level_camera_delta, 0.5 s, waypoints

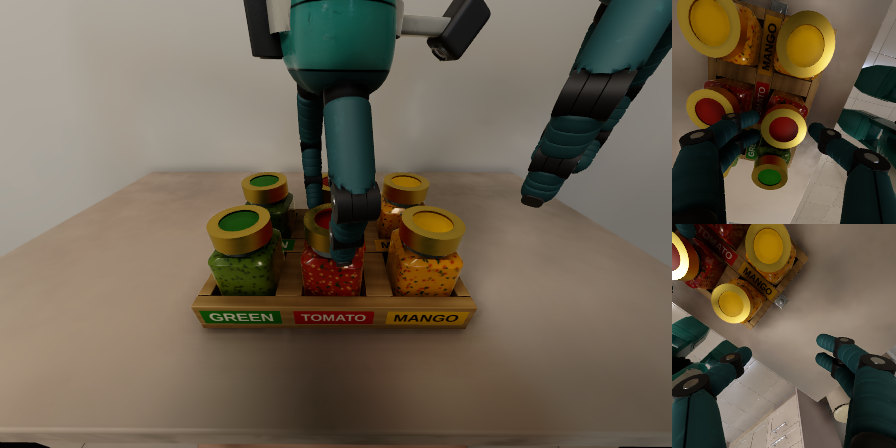R 161 57 160, 1 100 -1, 72 0 69, 71, tips 0 -45 145, 12 43 147, -12 43 147. L -2 97 151, -1 100 1, 18 1 -98, 53, tips 0 36 145, 12 -35 146, -12 -34 146. Base. Head 0 35. Camera 194, 0 57 82, 100 0 0

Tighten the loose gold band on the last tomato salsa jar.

R500500500500500500501t500499500i500501500m500501500 L501500501500371500501t500500500i500499500m500500500 B500500500
